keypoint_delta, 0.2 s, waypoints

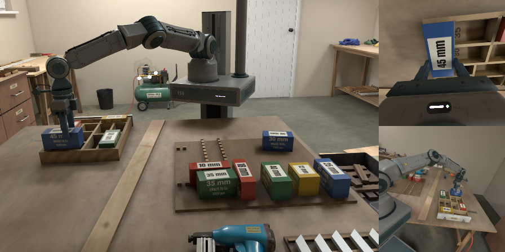R -437 377 1044, 1 100 0, -5 0 100, 59. Base. Camera 485, -1 34 94, 100 3 0

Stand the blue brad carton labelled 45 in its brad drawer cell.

R500520500499500510501500490 B500500500
